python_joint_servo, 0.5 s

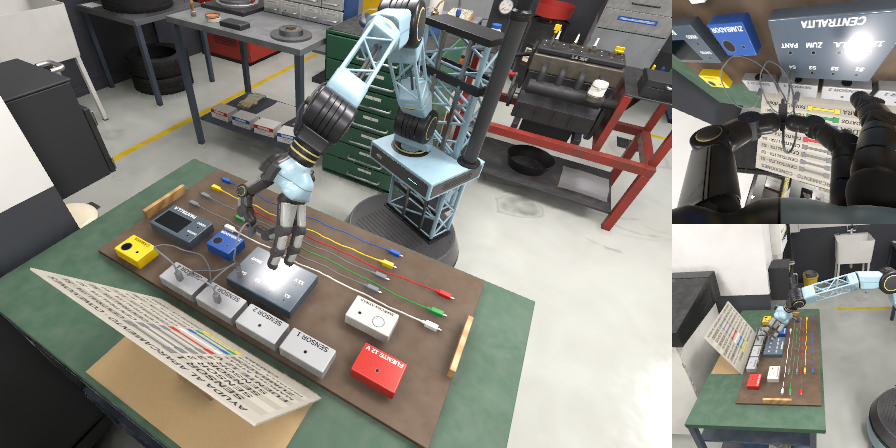R joints -21 31 13 72 -37 47 -59, 895 353 167, 64 -2 -77, -22 95 -21, 5, tips 0 -16 158, 30 94 176, 0 12 160, -30 95 176. Torso joints 241. Base. Camera 1082 889 704, -44 -58 -68, -83 56 5
arm.servo_j([-0.358, 0.538, 0.225, 1.264, -0.638, 0.823, -1.037])
arm.gripper.move(0.005)
arm.move_thumb(0.000, -0.016, 0.158)
arm.move_index(0.030, 0.094, 0.176)
arm.move_middle(0.000, 0.012, 0.160)
arm.move_ring(-0.030, 0.095, 0.176)
torso.move(0.241)
base.move(0.000, 0.000, 0.000)

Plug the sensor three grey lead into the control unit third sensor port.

arm.servo_j([-0.426, 0.604, 0.127, 1.347, -0.681, 0.553, -0.696])
arm.gripper.move(0.000)
arm.move_thumb(0.000, -0.002, 0.149)
arm.move_index(0.030, 0.095, 0.176)
arm.move_middle(0.000, -0.013, 0.143)
